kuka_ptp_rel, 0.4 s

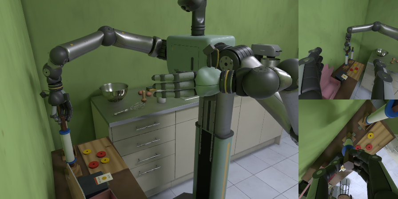R joints 110 12 -133 54 -68 38 -91, 693 -210 316, 1 0 -100, -73 -68 -1, 19, tips 0 -18 144, 23 11 145, 0 19 146, -23 12 145. L joints -6 53 50 128 -65 38 167, 433 285 569, 46 -88 -7, -89 -46 0, 126, tips 0 76 145, 23 -74 147, 0 -74 147, -23 -74 147. Torso joints 878. Base. Camera 788 753 728, -48 -80 -35, -85 53 -4

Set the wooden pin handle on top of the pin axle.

R: PTP_REL {A1 -0.75, A2 -0.40, A3 1.01, A4 -1.76, A5 -1.75, A6 -0.17, A7 4.82}
R: GRIP(4.7)
